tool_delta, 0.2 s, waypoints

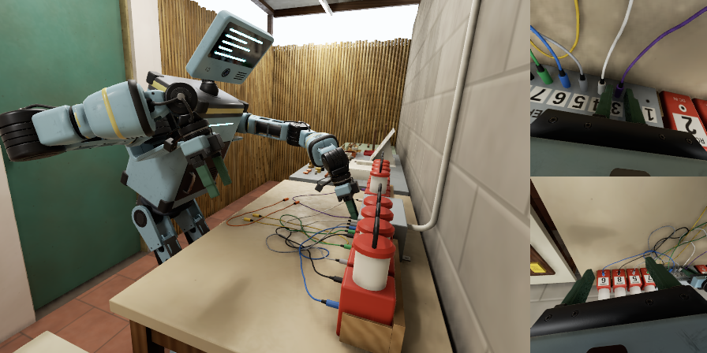R -99 184 624, 41 91 -6, 14 0 99, 90. L 325 361 907, 39 91 -16, 39 0 92, 21. Base. Camera 413, 1 25 97, 100 -3 0

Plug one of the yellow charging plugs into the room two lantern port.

R500500500 L500500492500500500500
